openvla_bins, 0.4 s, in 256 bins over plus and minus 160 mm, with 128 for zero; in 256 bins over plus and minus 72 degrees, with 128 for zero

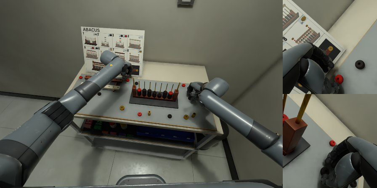R 296 12 742, 0 61 79, -5 -79 61, 25, tips 17 26 123, 25 67 125, 6 67 125, -13 40 67. L -94 -121 820, 0 61 79, -45 71 -54, 35, tips 17 -21 123, 26 -72 125, 6 -72 125, -13 -40 67. Camera 634, 0 -62 -79

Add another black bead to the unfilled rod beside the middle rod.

128 135 136 128 128 128 6 128 133 128 127 121 128 128 122 128 128 128 128 128 128 128 128 128 128 93 128 128 128 128 128 128 128 128 128 128 128 128
